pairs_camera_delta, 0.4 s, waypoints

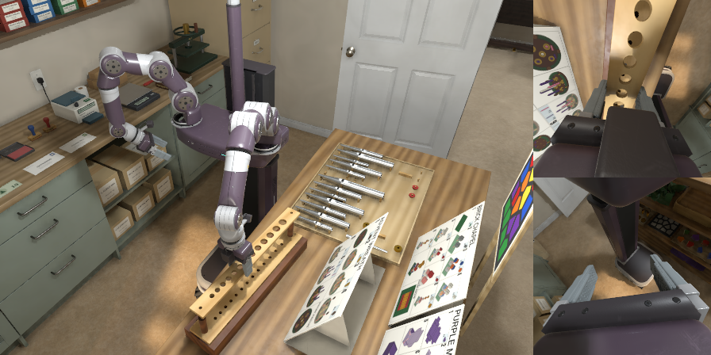R -442 -119 1716, 69 36 62, 34 60 -73, 94. L -81 273 1204, 10 74 67, -81 -32 48, 52. Base. Camera 1147, 0 -77 -63

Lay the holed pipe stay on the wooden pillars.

R: position x=+0 y=+0 z=+0 | L: position x=+1 y=+9 z=+6 rotation rx=+0.3 ry=-0.1 rz=+0.1 grip=-18 | base forward=+0 left=+0 turn_left=-0.1
